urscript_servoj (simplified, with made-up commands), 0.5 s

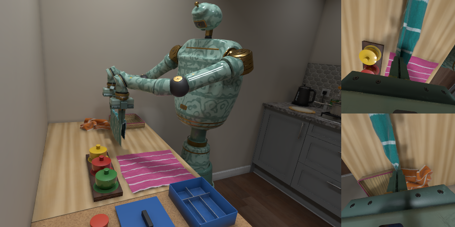R joints 29 43 -24 100 99 -133 -7, 432 -344 180, 1 0 -100, 99 -15 1, 2. L joints 66 -12 -73 52 91 -109 -3, 472 -90 178, -1 -1 -100, -99 14 1, 2. Torso joints 451. Base. Camera 854 856 537, -57 -78 -28, -82 56 10
right: servoj([0.5015, 0.7430, -0.4160, 1.7487, 1.7202, -2.3282, -0.1182])
right: rq_move(249)
left: servoj([1.1456, -0.2100, -1.2753, 0.9104, 1.5916, -1.9081, -0.0488])
left: rq_move(250)
set_torso([0.451])
set_base([0.000, 0.000, 0.0000])

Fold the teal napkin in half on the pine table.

right: servoj([0.5040, 0.7409, -0.4171, 1.7448, 1.7166, -2.3275, -0.1206])
right: rq_move(255)
left: servoj([1.1473, -0.2146, -1.2748, 0.9001, 1.5871, -1.9041, -0.0557])
left: rq_move(255)
set_base([0.000, 0.000, -0.0006])
